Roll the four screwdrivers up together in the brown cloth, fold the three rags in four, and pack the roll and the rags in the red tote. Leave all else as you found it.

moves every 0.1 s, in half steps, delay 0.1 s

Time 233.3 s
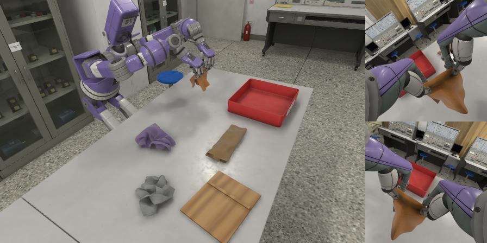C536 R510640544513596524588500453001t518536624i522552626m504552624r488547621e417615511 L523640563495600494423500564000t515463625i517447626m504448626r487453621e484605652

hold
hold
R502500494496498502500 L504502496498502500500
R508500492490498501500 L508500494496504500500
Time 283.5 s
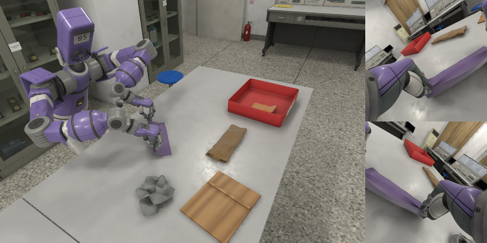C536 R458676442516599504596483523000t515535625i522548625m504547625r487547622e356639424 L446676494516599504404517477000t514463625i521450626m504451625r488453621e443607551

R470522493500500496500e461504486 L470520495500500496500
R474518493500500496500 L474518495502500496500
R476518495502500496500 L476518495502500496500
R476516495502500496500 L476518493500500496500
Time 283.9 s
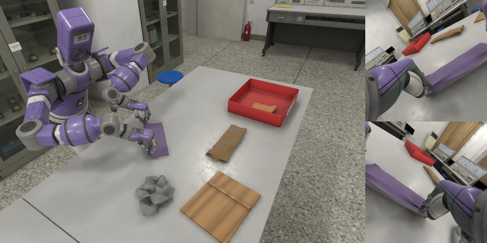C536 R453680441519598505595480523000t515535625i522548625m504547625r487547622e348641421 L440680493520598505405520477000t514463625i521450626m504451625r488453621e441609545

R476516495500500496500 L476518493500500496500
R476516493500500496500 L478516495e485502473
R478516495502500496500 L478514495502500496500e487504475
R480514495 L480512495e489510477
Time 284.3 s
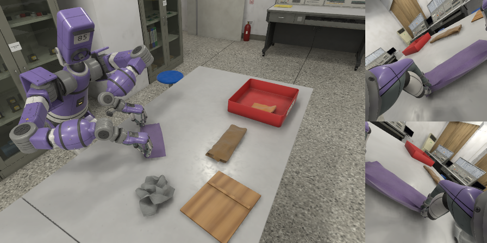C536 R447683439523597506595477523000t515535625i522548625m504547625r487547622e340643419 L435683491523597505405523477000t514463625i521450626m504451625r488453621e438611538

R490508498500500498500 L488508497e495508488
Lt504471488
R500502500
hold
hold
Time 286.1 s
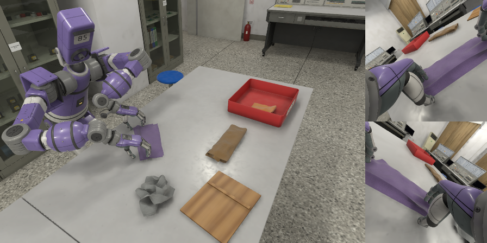C536 R441685438520598505595479523047t515516624i521578625m504578625r487578622e335643418 L428684490520598505405521477047t515485625i521422625m504422625r487422621e436612535

R490500498 L492500500e488486491
R492500500 L492498498e492492494
R494498500 L492498498e494498494
Le498498498
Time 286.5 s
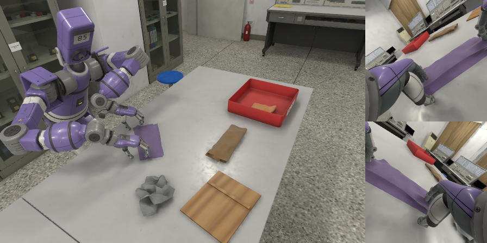C536 R439684437520598505595479523047t515516624i521578625m504578625r487578622e333643418 L426684489520598505405521477047t515485625i521422625m504422625r487422621e434609533

hold
hold
hold
R500494498 L504498500498504504500
R500488500 L506494502498508510500
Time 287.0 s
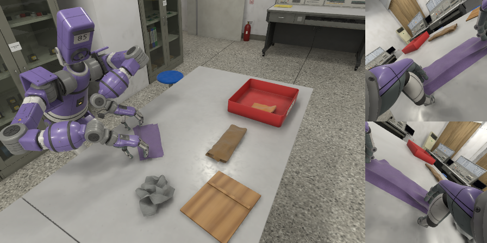C536 R439684437520598505595479523047t515516624i521578625m504578625r487578622e333643418 L426684489520598505405520478047t515485625i521422625m504422625r487422621e434609533

R500478500 L510490504497514516500
R500474500 L512488505497518520500
R500470500 L514492505497518522500
R500474500 L512500503497512520500
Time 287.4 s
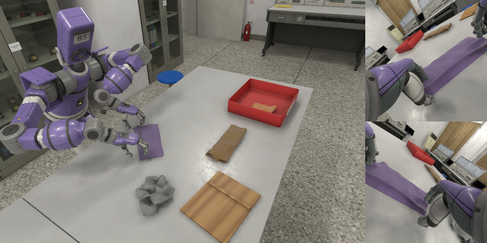C536 R439680437520598505595479523047t515516624i521578625m504578625r487578622e333641418 L427683490510599502402510486047t515485625i521422625m504422625r487422621e438608540

R500474500 L510510501497508518500
R500478500 L506518498497502516500
R500484500 L494514496499500510500
R500490500 L484508495500500506500
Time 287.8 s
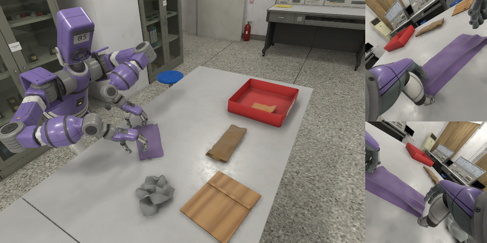C536 R439675437520598505595480523047t515516624i521578625m504578625r487578622e333640417 L429684490497600500400497492047t515485625i521422625m504422625r487422621e442610547

L478502493
L476500495
L476500495
R500500500 L476500495
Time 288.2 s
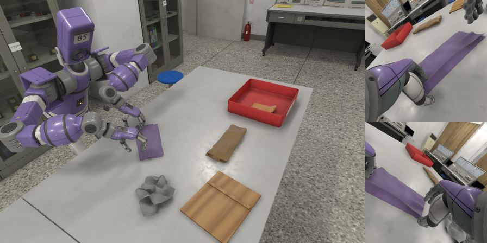C536 R439674437520598505595479523047t515516624i521578625m504578625r487578622e333639417 L424685489495600500400495492047t515485625i521422625m504422625r487422621e441611544

L478500495
R500498500 L480500495
hold
hold
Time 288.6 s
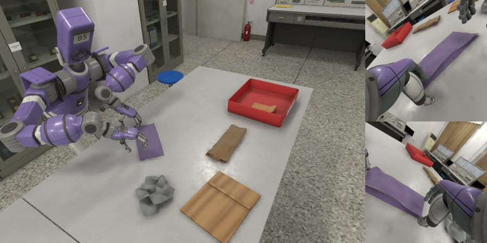C536 R439674437520598505595479523047t515516624i521578625m504578625r487578622e333639417 L420685487495600500400495492047t515485625i521422625m504422625r487422621e440611542

L500500500
hold
Rt500497500i500503500m500503500r500503500 L500498500t500503500i500497500m500497500r500497500
Rt500492500i500508500m500508500r500508500 L500490500t500507500i500492500m500493500r500492500e496486502
Rm500507500 L500478500t500507500i500493500m500493500
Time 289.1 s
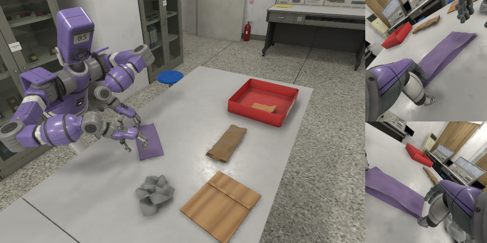C536 R439674437520598505595479523050t515514624i521579625m504580625r487580622e333639417 L420685487495600500400495492050t515486625i521420625m504420625r487420621e440611542

R498500500500502500500 L502464500500502500500
R496500502500506502500 L510458501500504498500
R490500505502518506500 L528466501498512496500
R481498511501528510500 L546478500496522494500
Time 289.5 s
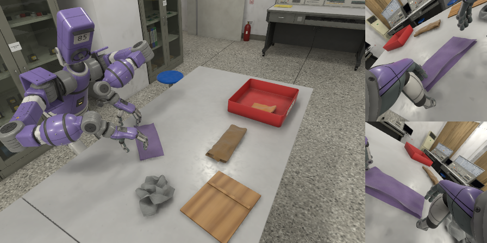C536 R438674437519598505596480520062t515508624i521586625m504585625r487586622e333639417 L421678488495600500400495494062t515492625i521415625m504415625r487414621e439606544

R477496513501534512500 L556486501496526492500
R477496511501534512500e500482500 L556488501496526492500
R478498509503536514500e504482500 L558488501496526492500
R479498511503536512500 L556490501496526492500
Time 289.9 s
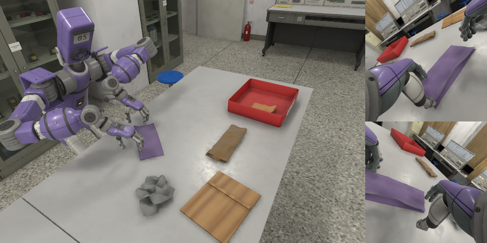C536 R433673439512599502599488496063t515508624i521586625m504585625r487586622e332637417 L433674487500600498401501512062t515492625i521415625m504414625r487414621e443605553

R481500517504536508500 L550492495494530494500
R487498519504534504500 L543496490494534496500
R491500524506534500500 L537498486494536500500
R495500526506532498500 L531500484494536502500e510512543
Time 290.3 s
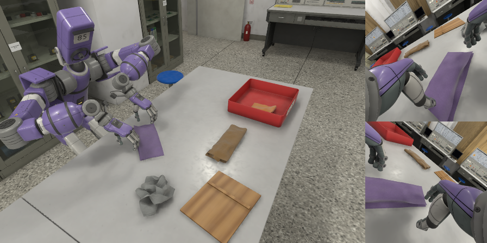C536 R429673443507600503596494471063t515508624i521586625m504585625r487586622e333635417 L443673486503600494406505534062t515492625i521415625m504414625r487414621e446606564

R495502526504532496500 L529502481494536502500e508512538
R495502526504530496500 L527502481492536502500e508514538
R495502528506530496500 L529502481492536504500
R497502528506532496500e530496505 L529502481494536504500
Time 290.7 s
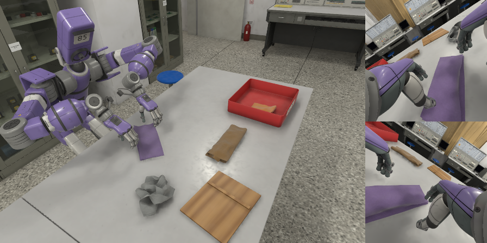C536 R428673449511599505585493448063t515508624i521586625m504585625r487586622e338636418 L449673482499599489420506560062t515492625i521415625m504414625r487414621e449610574

R501504526506532496500 L523504481496538504500
R507504524504530498500 L517504479496538504500
R511506527506528498500 L513504479496536506500
R513506527506528498500 L511506479498536508500
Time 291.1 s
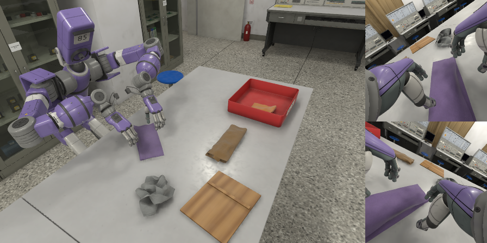C536 R429674454515599506571494430063t515508624i521586625m504585625r487586622e347636420 L453674477492599487439505579062t515492625i521415625m504414625r487414621e450614577

R513508527506528496500 L509506478498536508500
R513508525506528496500 L509506478498538506500
R513508527506530496500 L509508478498538506500e505522482
R515510527504530498500 L507512478500538506500
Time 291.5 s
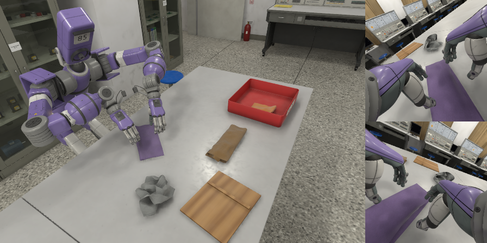C536 R432675459518598507557495418063t515508624i521586625m504585625r487586622e354638423 L455675473485598489458504591062t515492625i521415625m504414625r487414621e450617576

R515522523502526498500 L503520482500532504500
R513534517502522500500 L499534488500524502500
R510532508502514500500 L498534492498516500500
R506528504500508500500 L500530496
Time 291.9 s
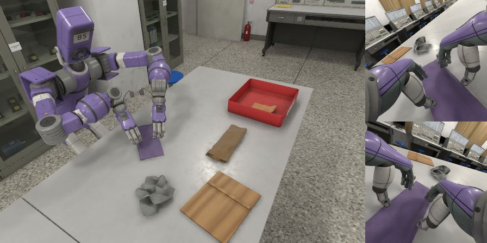C536 R435681463520598506541497409063t515508624i521586625m504585625r487586622e364642428 L455681470480598492479503598062t515492625i521415625m504414625r487414621e451625571

R502526502 L500524498500504498500
R500522502e502508500 L500520500
R500518500e500502498 L500520500500500500500
R500516500 L500518500
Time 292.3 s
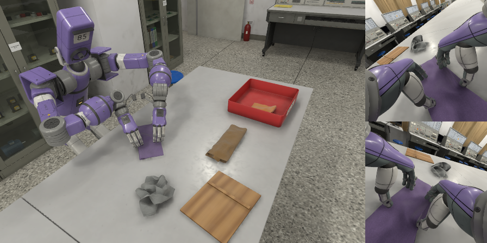C536 R435686464520598505540497408063t515508624i521586625m504585625r487586622e365644429 L455686470480598493480503598062t515492625i521415625m504414625r487414621e452629570

hold
hold
hold
Rt500505500i500495500m500496500r500496500 Lt500495500i500504500m500504500r500504500
R500506500t500506500i500494500m500495500r500495500 Lt500494500i500505500m500505500r500505500
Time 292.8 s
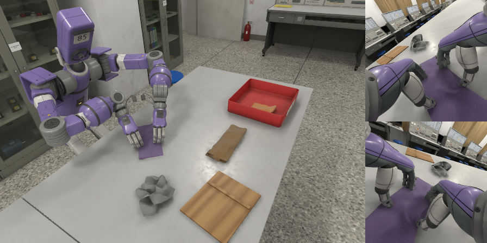C536 R435686464521598505540496408062t515508624i521586625m504585625r487586622e365644429 L455686470480598493480503598062t515492625i521415625m504415625r487414621e452629570

Rt500506500 Li500505500r500505500
Rt499505500i500495500m500495500r500495500 Lt499495500i500505500m500505500r500505500
Ri500495500r500495500 Lt499496500i500505500m500505500r500505500
Rt499504500m500495500r500495500 Lt499496500i500505500m500505500r500505500
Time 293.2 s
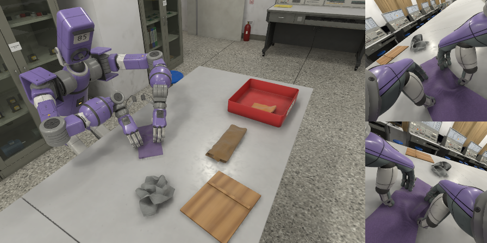C536 R435686464521598505540496408051t516513624i521578625m504580625r487580622e364644429 L455686470480598493480503598052t516488625i521421625m504420625r487421622e452629570

R500504500498500500500t499504500i500496500m500496500r500494500 L500506500498500500500t499496500i500505500m500505500r500505500
Rt500504500i500496500m500496500r500494500 Lt500496500i500505500m500504500r500505500
Rt500504500i500496500m500496500r500494500 L500506502t500495500i500505500m500504500r500505500
Rt500504500i500496500m500496500r500494500 L500506500498500500500i500505500m500504500r500505500e500494504
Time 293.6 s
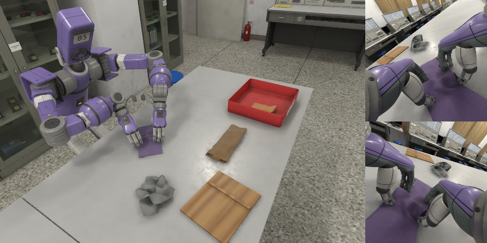C536 R435686464521598504540495408042t516517624i521572625m504575625r487572622e365644429 L455686470480598492480504598042t516485625i521429625m504426625r487428622e452629570

R500504498498500500500t499504500i500496500m500496500r500494500 L500506500t499495500i500505500m500504500r500505500e500496502
Rt499505500i500496500m500496500r500494500 L500506500498500500500t499495500i500505500m500504500r500505500
Rt499505500i500496500m500496500r500494500 L500506500498500500500t499494500i500505500m500504500r500505500
R500506500498500500500t499505500i500496500m500496500r500494500 Lt499494500i500505500m500504500r500505500
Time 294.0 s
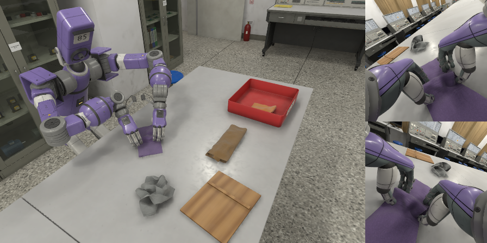C536 R435686464521598504540495408034t516520624i521568625m504571625r487565622e365644429 L455686470481598491480505598034t516481625i521434625m504431625r487433622e452628571

R500506500496500500500t499505500i500496500m500496500r500494500 L500506500498500500500t499494500i500505500m500504500r500505500
Rt499505500i500496501m500496501r500494500 L500506500496500500500t499494500i500506500m500504501r500505500
R500506498496500498500t499505500i500496501m500496501r500494499 Lt499493500i500506500m500504501r500505500
R500506498496500498500t499505500i500495500m500495500r500494499 L500506502496500500500t499493500i500506500m500505500r500505500
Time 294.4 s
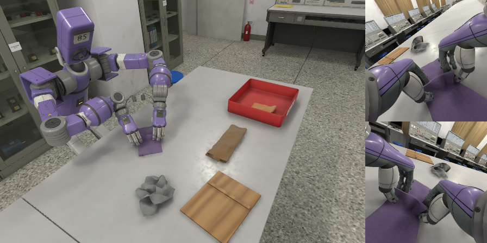C536 R435686464522598502540493408025t516525625i521563626m504566625r487557622e365644429 L455686470481598489480507598023t516476625i521440626m504436626r487440622e452629571

R500506500496500500500t499505500i500493500m500494500r500494500 L500508502496500498500t499493500i500506500m500506500r500505500
R500506500496500500500t499505500i500493500m500494500r500495500 L500506502494500498500t500494500i500506500m500506500r500505500
R500506498496500500500t499505500i500493500m500495500r500495500 Lt499494499i500507499m500506499r500505500
R500506498t499506500i500492499m499494500r500496500 Lt499493499i500507498m500506499r500505500
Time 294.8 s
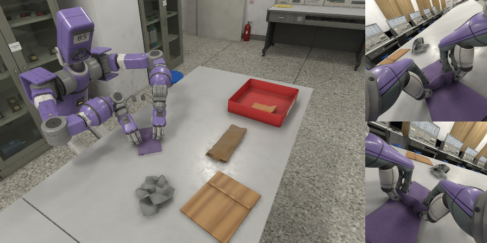C536 R435686464523597499540490409011t516531625i521555626m505558626r487550622e366644429 L455686470482597486480511597007t516467625i521448626m504443626r487447622e452629573

R500504498t499506500i500492499m499495500 Lm500506499r500505500
Rt499506500i500493498m500495500 L500504500t499498500m500505500r500505500
R500504498t500507499m500494499 Li500504499m500506500
Rt500504499i500498499m500494499 L500504500m500506499
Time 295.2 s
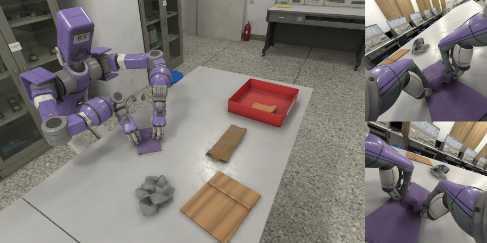C536 R435686464523597499540490409004t515533626i521550626m504554626r487547622e366644430 L455686470482597486480511597004t515467625i521450625m504446626r487452622e452629573

Rm500494500 Lt500495499i500501500m500503499
Rt500511497i499495498m501498498 Lt501485496i499506498m500504498
Rt501522493i499490496m501496497 Lt502475491i498511495m501507496
Rt503531488i498485493m501493495 Lt503470488i498516493m501509495
Rt503532487i498484493
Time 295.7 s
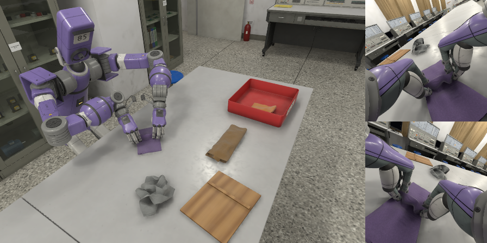C536 R435686464523597499540490409002t515534625i521549625m504552625r487547622e366644430 L455686470482597486480511597001t515465625i520450626m504449626r487453622e452629573

hold
Lt503471488
hold
R500500498 L500500502m500509495
R500490498 L500492502
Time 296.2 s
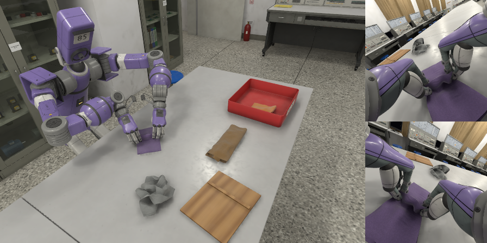C536 R435686464523597499540490409001t515535625i522550625m504552625r487547622e366644430 L455686470482597486480511597001t515465625i521451625m505449626r487453622e452629573

R500480498 L502482500502500502500
R500474500 L502472500t503470488
R500470500502500500500 L500468500502500500500
R502468500e500474496 L500468500
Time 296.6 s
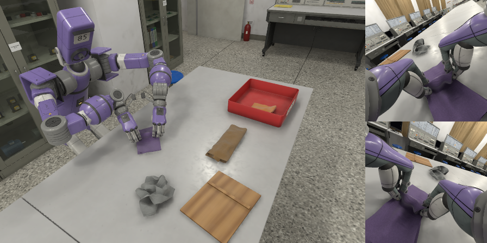C536 R435682464523597499540490409001t515535625i521550626m504552625r487547622e366642429 L455682470481597487480510598000t515465625i521450625m503449626r487453622e452627573

R504468498502498500500e500460496 L502470500502498500500
R506470498502496500500e498458496 L506470502502496500500
R510466499502494500500 L510466502502494498500
R518460497502490500500 L516458505502490498500e496466502
